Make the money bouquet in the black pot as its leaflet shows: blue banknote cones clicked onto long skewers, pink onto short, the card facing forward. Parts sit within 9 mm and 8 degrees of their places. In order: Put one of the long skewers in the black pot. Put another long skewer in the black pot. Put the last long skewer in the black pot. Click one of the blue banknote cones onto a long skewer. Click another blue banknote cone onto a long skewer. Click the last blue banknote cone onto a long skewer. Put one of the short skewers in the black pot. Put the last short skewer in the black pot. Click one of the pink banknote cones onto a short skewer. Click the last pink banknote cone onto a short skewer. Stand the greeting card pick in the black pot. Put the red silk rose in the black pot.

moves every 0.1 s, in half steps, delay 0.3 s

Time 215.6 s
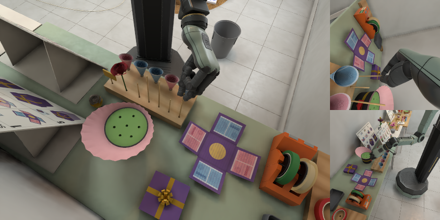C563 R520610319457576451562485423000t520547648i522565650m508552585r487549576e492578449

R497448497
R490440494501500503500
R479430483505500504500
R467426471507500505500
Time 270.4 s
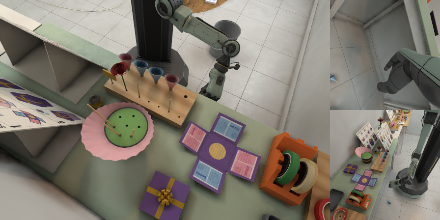C563 R555700369454589500498499400030t519523649i519590650m508553590r487548579e510631450

R500544500e499542502
R500540500e499542502
R500540500e497542501
R500538500e497542501
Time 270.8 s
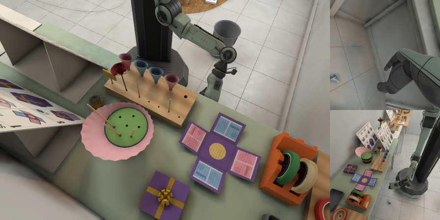C563 R555709369454589500498499400030t519523649i519590650m508553590r487548579e510640450

R500534500e497542501
R500526500e497536501
R500518500e497524501
R500510500
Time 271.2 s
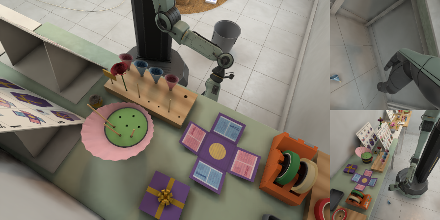C563 R555718369454589500498499400030t519523649i519590650m508553590r487548579e510649450

hold
hold
hold
hold
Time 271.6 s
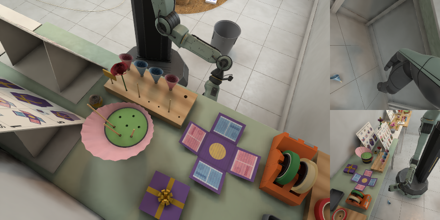C563 R555721369454589500498499400030t519523649i519590650m508553590r487548579e510655450

R500504500
R500510500e497512501
R500518500e497522501
R500526500e497530501
R500532500e499534502
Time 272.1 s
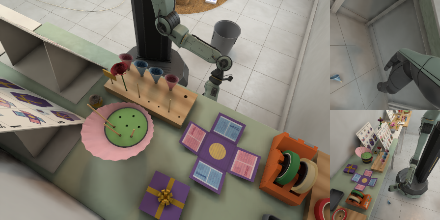C563 R555722369454589500498499400030t519523649i519590650m508553590r487548579e510655450

R500540500e499540502
R500546500e500542500
R500552500e500542500
R500552500e500542500
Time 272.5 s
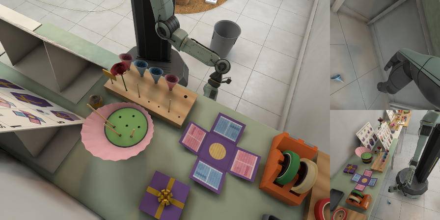C563 R555728369454589500498499400030t519523649i519590650m508553590r487548579e510661450

R500546500e500542500
R500542500e497542501
R500540500e497542501
R500542500e497542501
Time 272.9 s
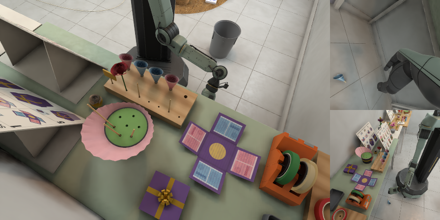C563 R555739369454589500498499400030t519523649i519590650m508553590r487548579e510670450

R500542500e497542501
R500544500e499542502
R500540500e497542501
R500540500e497542501
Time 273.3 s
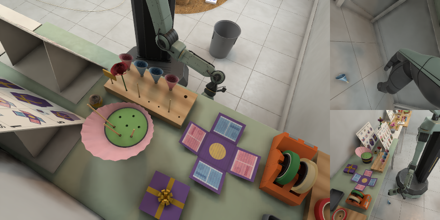C563 R555749369454589500498499400030t519523649i519590650m508553590r487548579e510680450

R500540500e497542501
R500544500e499542502
R500542500e497542501
R500542500e497542501
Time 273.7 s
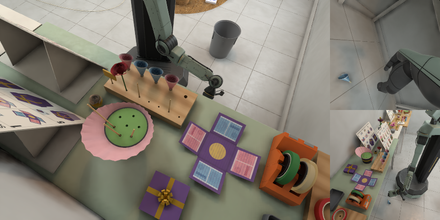C563 R555758369454589500498499400030t519523649i519590650m508553590r487548579e510689450

R500542500e499542502
R500544500e499542502
R500540500e497542501
R500540500e497542501
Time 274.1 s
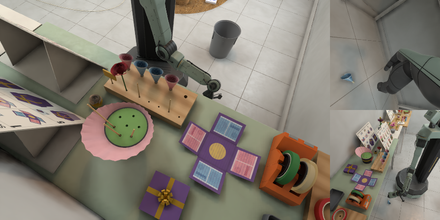C563 R555768369454589500498499400030t519523649i519590650m508553590r487548579e510698450

R500542500e497542501
R500544500e500542500
R500542500e499542502
R500540500e497542501
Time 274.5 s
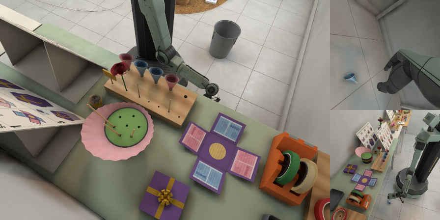C563 R555777369454589500498499400030t519523649i519590650m508553590r487548579e510708450

R500540500e497542501
R500542500e499542502
R500544500e499542502
R500542500e499542502
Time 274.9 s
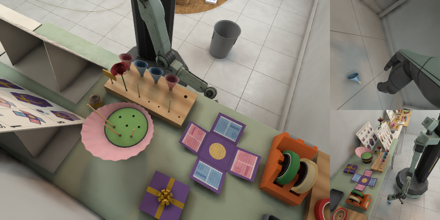C563 R555786369454589500498499400030t519523649i519590650m508553590r487548579e510717450

R500538500e497542501
R500532500e497542501
R500526500e497538501
R500518500e497524501
